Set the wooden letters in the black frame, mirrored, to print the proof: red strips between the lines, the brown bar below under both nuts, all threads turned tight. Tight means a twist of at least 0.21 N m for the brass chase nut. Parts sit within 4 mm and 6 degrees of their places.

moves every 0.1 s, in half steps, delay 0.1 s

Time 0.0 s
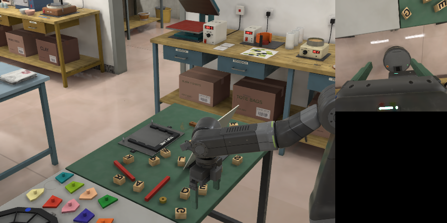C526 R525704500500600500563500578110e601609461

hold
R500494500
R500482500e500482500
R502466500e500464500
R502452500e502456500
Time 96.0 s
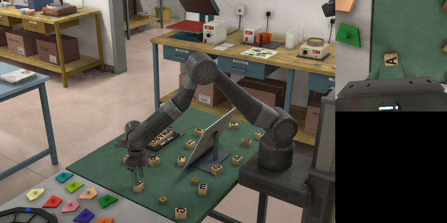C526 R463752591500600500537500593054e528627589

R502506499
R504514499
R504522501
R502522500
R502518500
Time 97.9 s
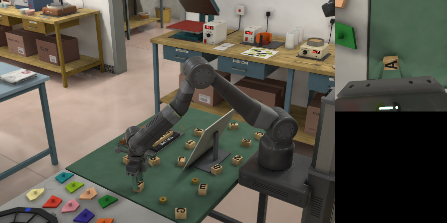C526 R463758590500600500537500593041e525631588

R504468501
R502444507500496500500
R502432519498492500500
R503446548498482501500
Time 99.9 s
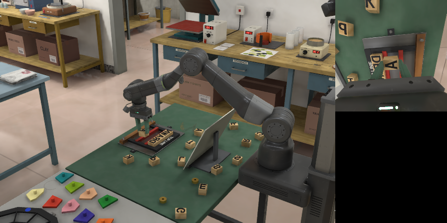C526 R463745684509599494420511559041e524639643

R502504500
hold
hold
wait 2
R502504500
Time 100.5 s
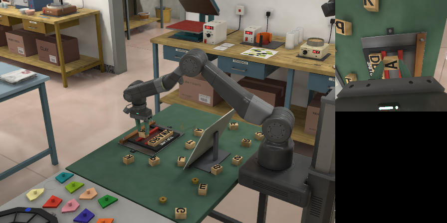C526 R463746685509599494420510559041e524640643

R502512500498500500500
R500518498
R500520498
R500518498
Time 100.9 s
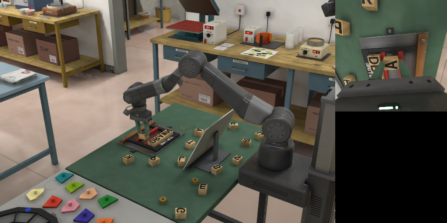C526 R463749685509599493420511559041e523642643

R502512499
R500506500
R500504502501500502500
R500504502505500505500
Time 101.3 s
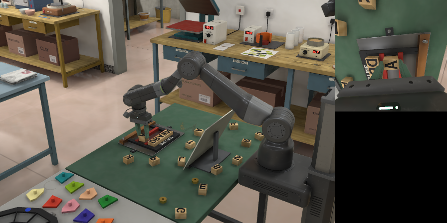C526 R463752685509599494420511559041e522643644

R502506499506500508500
R500510498506500510500
R500512498506500510500
R500510498506500508500
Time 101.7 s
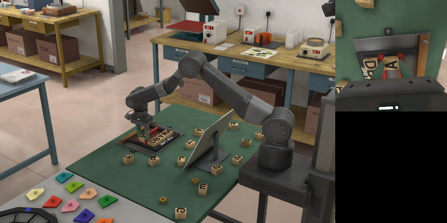C526 R463754684503600498419504559041e523642643

R500508498
hold
R502502499500500502500
hold
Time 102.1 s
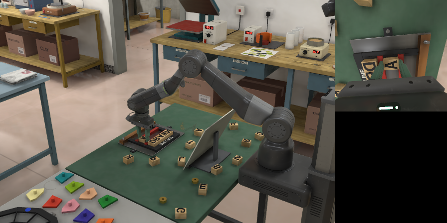C526 R463756684501600500419501559041e523641642

hold
R500500498500500500510
R500500498500500500508
hold
hold
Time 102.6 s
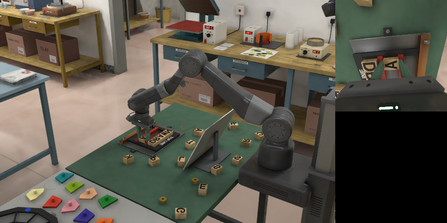C526 R463756684500600500419500559041e523640642

hold
hold
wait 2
R504484501
R506468501500502500505
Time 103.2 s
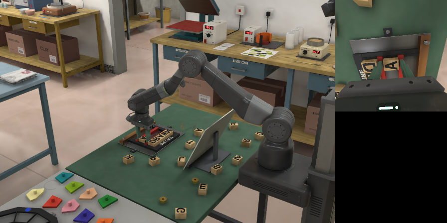C526 R463756684500600500419500559049e523641642

R517456506500508500500
R536456511500520500500
R569472521500540500500
R599488532500556500500
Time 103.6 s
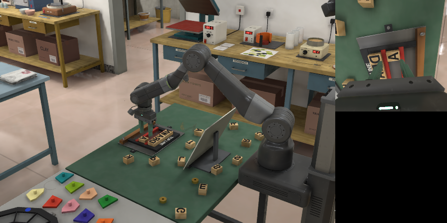C526 R468748686500600500426500568053e527634642

R617498537500566500500
R624498539500572500500
R626498539498572500500
R628498541498572500500
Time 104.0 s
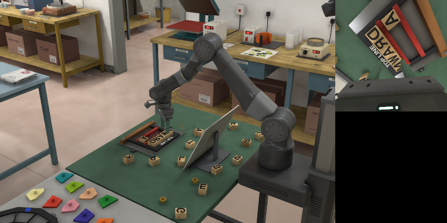C526 R493747694500600500469500595054e539624647

R626500541500574498500
R626498539500574498500
R626498539500572498500
R626498539500572498500
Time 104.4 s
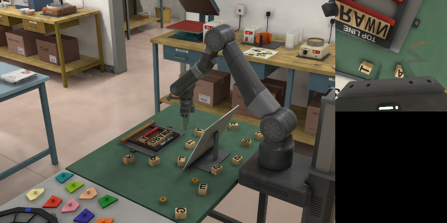C526 R521747703500600500524501597054e552617653

R626500539500572500500
R626500539500574500500
R626498539500574498500
R624498539500572498500
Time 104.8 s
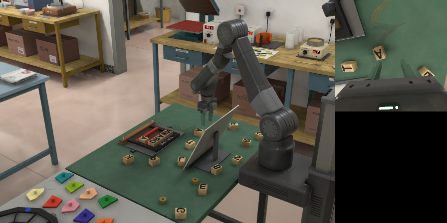C526 R548747712499600499571501570054e565613661

R624500539500572498500
R619500537500570498500
R602502531500558498500
R577506521500544498500
